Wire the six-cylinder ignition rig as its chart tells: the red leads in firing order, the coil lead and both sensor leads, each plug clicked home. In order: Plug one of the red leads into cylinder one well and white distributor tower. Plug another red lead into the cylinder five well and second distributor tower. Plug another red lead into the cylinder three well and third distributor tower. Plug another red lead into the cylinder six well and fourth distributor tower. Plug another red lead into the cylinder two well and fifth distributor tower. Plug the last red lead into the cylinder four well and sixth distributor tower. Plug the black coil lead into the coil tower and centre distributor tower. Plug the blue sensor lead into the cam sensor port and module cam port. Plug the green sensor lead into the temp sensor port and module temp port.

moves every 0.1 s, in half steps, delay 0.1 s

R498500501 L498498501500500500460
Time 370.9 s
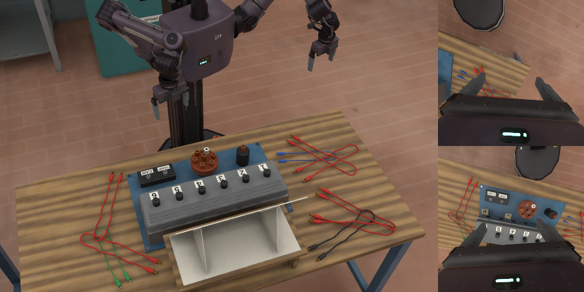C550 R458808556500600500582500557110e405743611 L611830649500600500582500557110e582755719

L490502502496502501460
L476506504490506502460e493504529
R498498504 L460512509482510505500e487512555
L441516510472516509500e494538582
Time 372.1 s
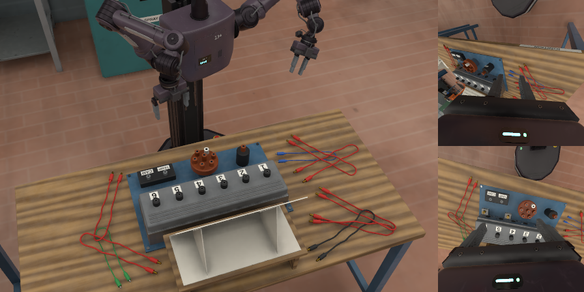C550 R457808557500600500582500557110e405743611 L581839642459577452589545496034e585790749

L471506459466546514500
L479508459466546511500
L486508459470544509500
L489506464473542504500e553612412
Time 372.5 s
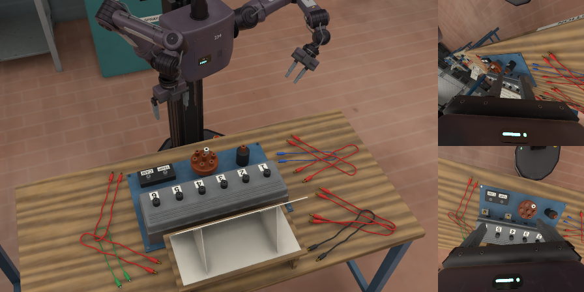C550 R458808556500600500582500557110e405743611 L577841633436561454576547455034e595806739

L490506468477538502500e538574415
L489504471479536498500e528538422
L489508474482534495500e525504431
L493508473484534494500e522478433
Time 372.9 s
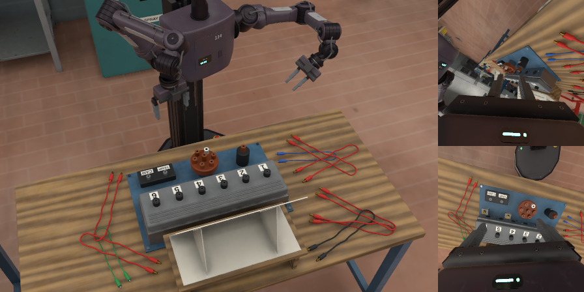C550 R458808557500600500582500557110e405743611 L576843627426556463563538432034e601815723

L498510472483532493500e520468437
L498514472483534493500e515458434
L499518471481538491500e512446423
L501522470480540485500e506438418
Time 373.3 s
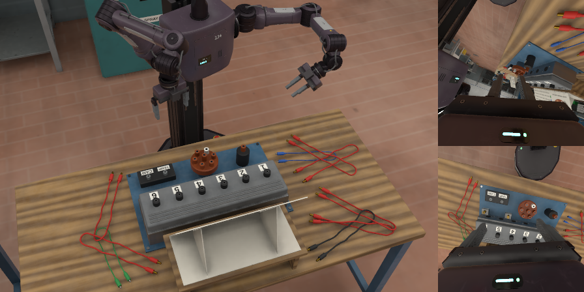C550 R458808557500600500582500557110e405743611 L576846620420556476543525413034e605806708

L503526466479542480500e498438406
L503534466478546476500e485432395
L505540465479550473500e474428393
L508544463478550469500e463428399
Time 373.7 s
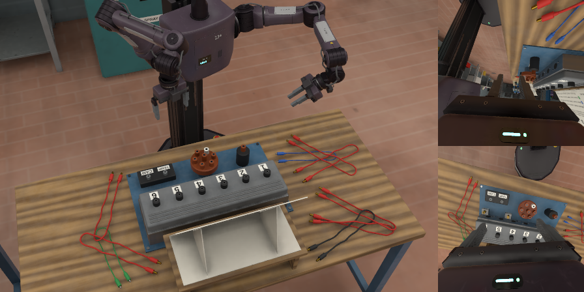C550 R458808556500600500582500557110e405743611 L577853612425566494512504401034e602791687

L509550464479550466500e459442409
L510556469481550462500
L511562468481548459500
L514570468483546455500
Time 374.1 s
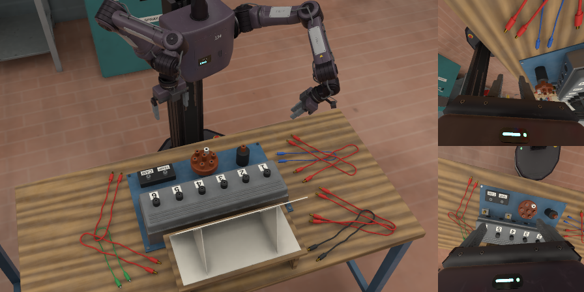C550 R457808556500600500582500557110e405743612 L580865604447584508473492404034e594782670

L514574471485542454500
L512570475489536459500
L510562479492530464500e485522464
L507544485493520473500e494530475
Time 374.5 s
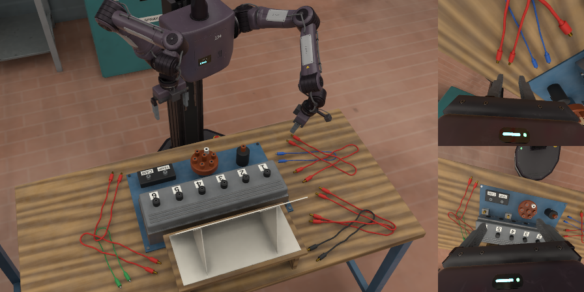C550 R457808556500600500582500557110e405743612 L583881597481598511443498418034e589783660

L504528492495512482500
hold
L500504503
hold
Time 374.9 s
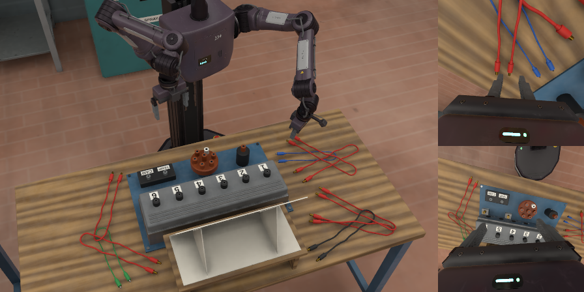C550 R457808556500600500582500557110e405743612 L584884596487599510440500420034e589785659

hold
hold
L500498503
L501498504
L499496506
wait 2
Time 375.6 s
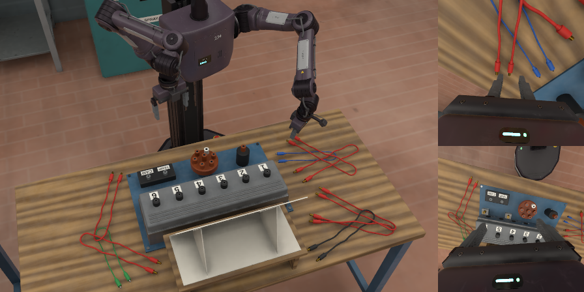C550 R457808556500600500582500557110e405743612 L584884596487599510440500420034e589785660

L501500504
L507500510501504502500
L514500520505508504500
L521498527506510505500
